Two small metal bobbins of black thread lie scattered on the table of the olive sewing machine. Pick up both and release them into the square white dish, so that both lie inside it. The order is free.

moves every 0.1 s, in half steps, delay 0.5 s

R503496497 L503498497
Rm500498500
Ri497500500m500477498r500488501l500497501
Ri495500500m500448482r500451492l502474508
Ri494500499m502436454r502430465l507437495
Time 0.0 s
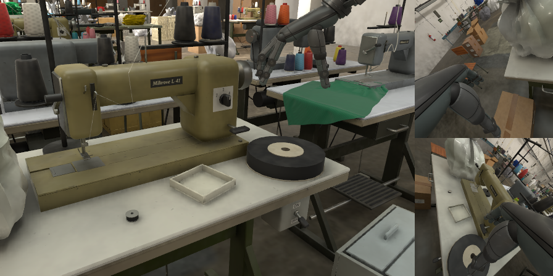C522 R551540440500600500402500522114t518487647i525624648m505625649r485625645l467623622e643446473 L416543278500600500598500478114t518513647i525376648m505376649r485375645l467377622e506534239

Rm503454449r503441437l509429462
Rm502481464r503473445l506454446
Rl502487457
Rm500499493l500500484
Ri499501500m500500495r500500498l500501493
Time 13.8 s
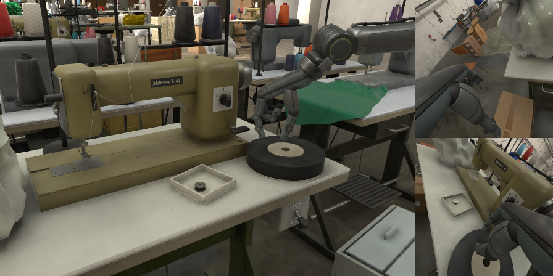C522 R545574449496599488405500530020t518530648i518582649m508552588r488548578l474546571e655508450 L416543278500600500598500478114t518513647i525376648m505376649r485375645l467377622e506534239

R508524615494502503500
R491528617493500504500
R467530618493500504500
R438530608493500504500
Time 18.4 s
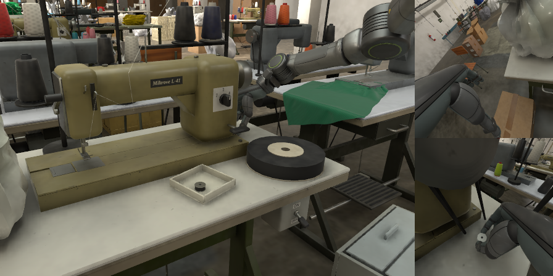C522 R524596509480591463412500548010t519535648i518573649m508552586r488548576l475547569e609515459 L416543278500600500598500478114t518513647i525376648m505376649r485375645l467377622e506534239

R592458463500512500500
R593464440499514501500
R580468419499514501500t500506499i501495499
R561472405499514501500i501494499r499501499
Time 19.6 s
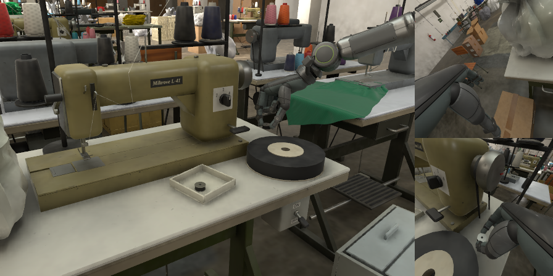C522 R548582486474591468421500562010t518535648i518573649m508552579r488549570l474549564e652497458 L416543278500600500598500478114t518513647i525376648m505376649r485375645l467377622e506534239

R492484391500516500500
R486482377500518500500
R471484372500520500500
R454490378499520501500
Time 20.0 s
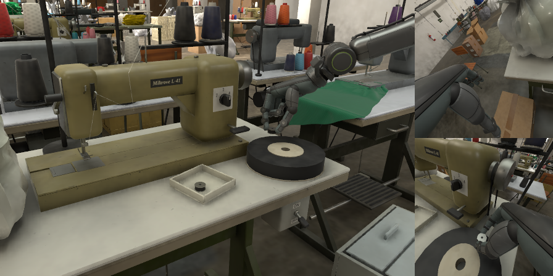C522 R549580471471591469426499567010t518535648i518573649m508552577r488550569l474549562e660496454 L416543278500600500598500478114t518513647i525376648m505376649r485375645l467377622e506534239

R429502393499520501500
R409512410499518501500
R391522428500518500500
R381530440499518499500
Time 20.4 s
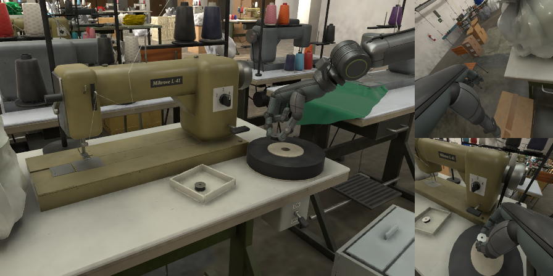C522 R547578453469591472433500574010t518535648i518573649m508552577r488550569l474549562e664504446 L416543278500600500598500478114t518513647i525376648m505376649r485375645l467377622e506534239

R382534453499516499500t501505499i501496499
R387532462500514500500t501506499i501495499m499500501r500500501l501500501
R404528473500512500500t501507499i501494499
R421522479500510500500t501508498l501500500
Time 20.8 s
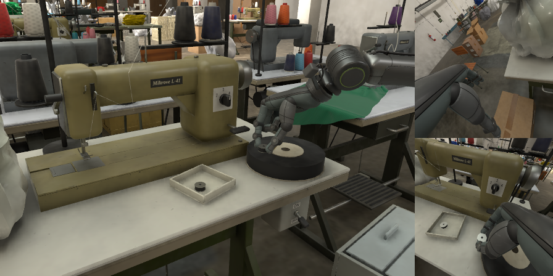C522 R537578437465590475441499581010t518535648i518573649m508552577r488550569l474549562e658528427 L416543278500600500598500478114t518513647i525376648m505376649r485375645l467377622e506534239

R444516488t501507498i501493498m500500499r500501499
R462510492t501505499
R480506497t500503499i500495498m501500500r499500500
Rm500500502r500499502l500500501
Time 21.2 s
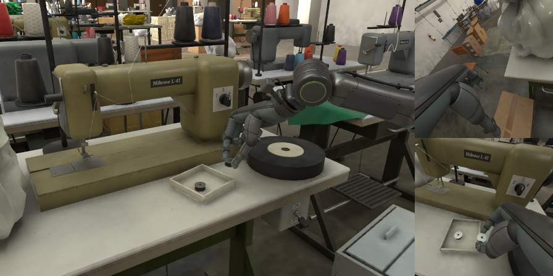C522 R514584428463590479450500587010t518535648i519574650m508552578r488550569l474549563e636548408 L416543278500600500598500478114t518513647i525376648m505376649r485375645l467377622e506534240

Rt500505499i500496499m500500503l500499502
hold
hold
hold
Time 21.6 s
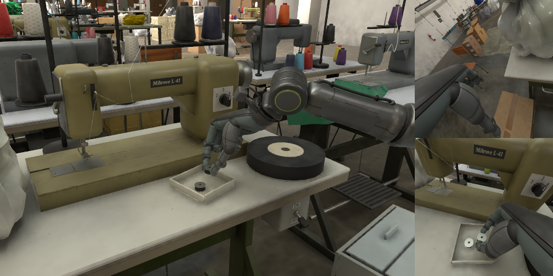C522 R505587426462590480453501588010t519535648i519573649m508552577r488550569l475549563e623554401 L416543278500600500598500478114t518513647i525376648m505376649r485375645l467377622e506534239

hold
R501504499
R500510500
R500520500
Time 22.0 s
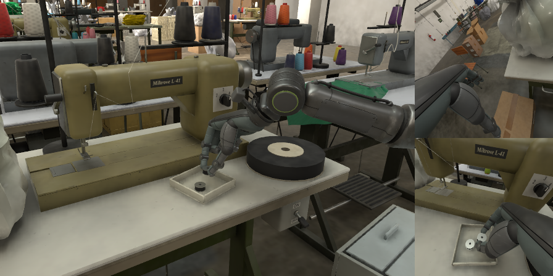C522 R504587426462590480453500588010t519535648i518574649m508552580r488549571l474548564e621554400 L416543278500600500598500478114t518513647i525376648m505376649r485375645l467377622e506534239

R500526500
R501528499501500499500
R501524499
R501518499
R501510499
hold
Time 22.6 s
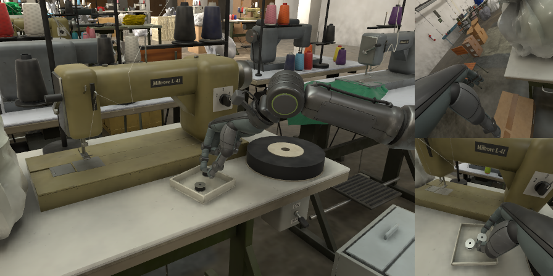C522 R504589426462590480453500588010t519535648i518574650m508552580r488549571l474548565e621554400 L416543278500600500598500478114t518513647i525376648m505376649r485375645l467377622e506534239

hold
R503500500
hold
hold
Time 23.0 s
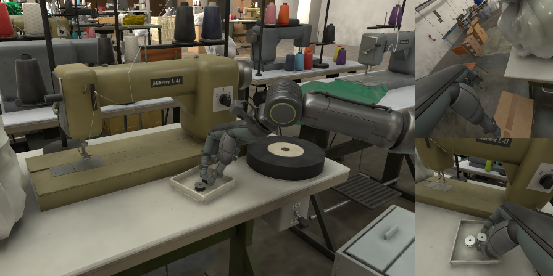C522 R504594426463591480453500588010t519535648i518574650m508552580r488549571l474548565e621555398 L416543278500600500598500478114t518513647i525376648m505376649r485375645l467377622e506534239

Rt500503499i501496499m500500501r500500501
R501498499t500501500i500499500
Rt500499500i500501500m500500499r500500499
Rm500500499r500500499
R500498500t500499500i500501500
R500496500t500499500i500501500
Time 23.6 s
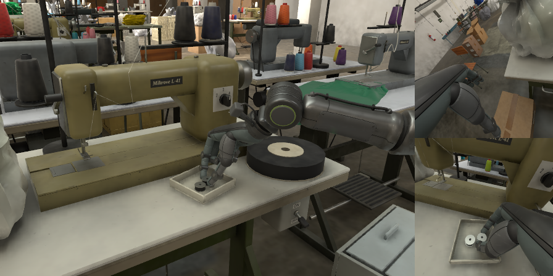C522 R504595426463591480453500588010t519535648i518574650m508552580r488549571l474548565e621555398 L416543278500600500598500478114t518513647i525376648m505376649r485375645l467377622e506534239

R500490500t500497500i499504500
R501480499t500494500i499507500m500500503r500500502l500500502
R501460499t499496500i499505500m500501504r500499505
R503440497t499499500m499501504r500499506l500500503
R504416493m499500503r500498504
R510400485m500500503r500500503l500500502
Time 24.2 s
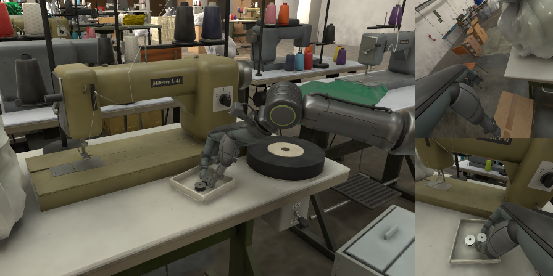C522 R504594426463591480453500588013t519534648i518576650m508552580r488549571l474548565e621555398 L416543278500600500598500478114t518513647i525376648m505376649r485375645l467377622e506534239

R520392466r500500502l500500502
R533396445500500500500m500500503
R543414424l501500501
R549434410l501499501
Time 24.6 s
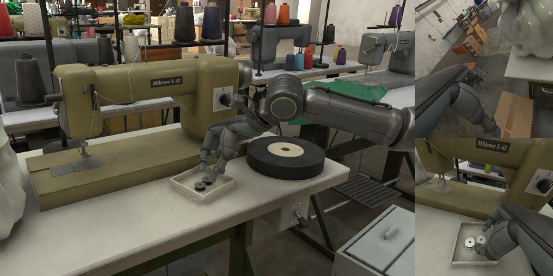C522 R504589426463591481453500589020t518529648i518582650m508553583r488548575l474548567e621554399 L416543278500600500598500478114t518513647i525376648m505376649r485375645l467377622e506534239

R548456412m500500501
R543472421
R535486441l500500501
R526492458
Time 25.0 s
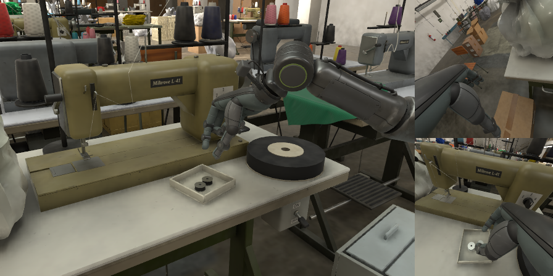C522 R506572422462591481454500589020t518530648i518582650m508553586r488548578l474548569e620554401 L416543278500600500598500478114t518513647i525376648m505376649r485375645l467377622e506534239

R516496476
hold
hold
hold
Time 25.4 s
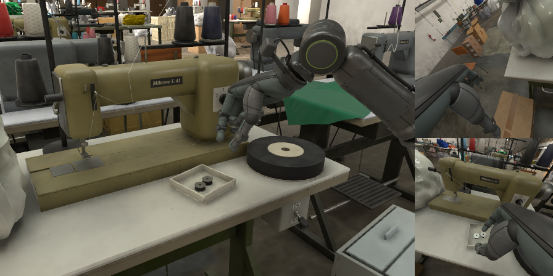C522 R514563408462591481454499589019t518530648i518582650m508552588r488548579l475547570e621557382 L416543278500600500598500478114t518513647i525376648m505376649r485375645l467377622e506534239

hold
hold
hold
hold
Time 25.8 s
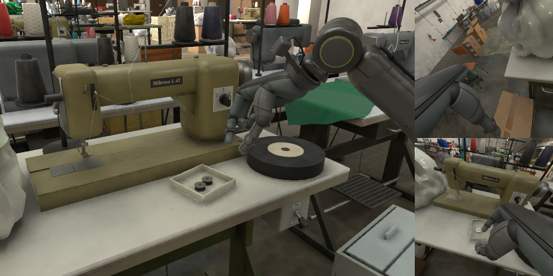C522 R517562402463591481454500589019t518530648i518582650m508552588r488548579l474547571e623558372 L416543278500600500598500478114t518513647i525376648m505376649r485375645l467377622e506534240

hold
hold
hold
hold
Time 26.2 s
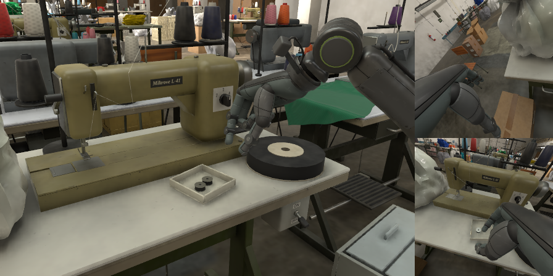C522 R517562402463591481454500589019t518530648i518582650m508552588r488548579l474547571e623558372 L416543278500600500598500478114t518513647i525376648m505376649r485375645l467377622e506534240

hold
hold
hold
hold
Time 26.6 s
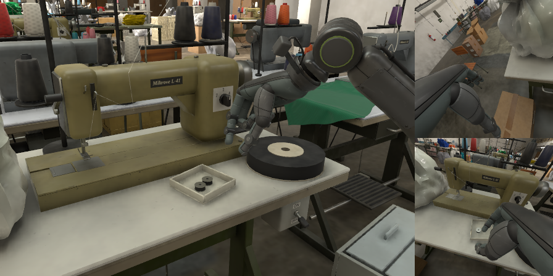C522 R517562402463591481454500589019t518530648i518582650m508552588r488548579l474547571e623558372 L416543278500600500598500478114t518513647i525376648m505376649r485375645l467377622e506534240

done
